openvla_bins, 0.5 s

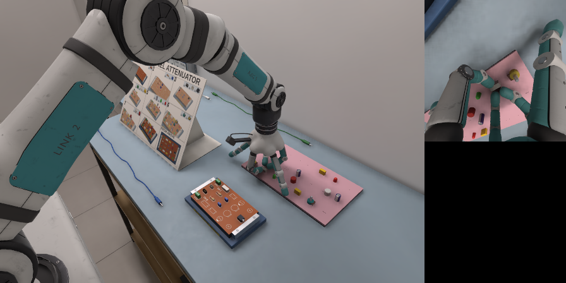R 158 83 836, 8 79 61, 79 -42 45, 17, tips 0 -17 133, 109 -35 133, 9 13 133, -10 13 132, -113 -37 129. Base. Camera 1403, -7 -79 -61

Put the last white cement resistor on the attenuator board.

128 128 128 128 128 128 9 128 133 128 128 128 128 125 124 128 131 124 128 128 128 128 128 128 128
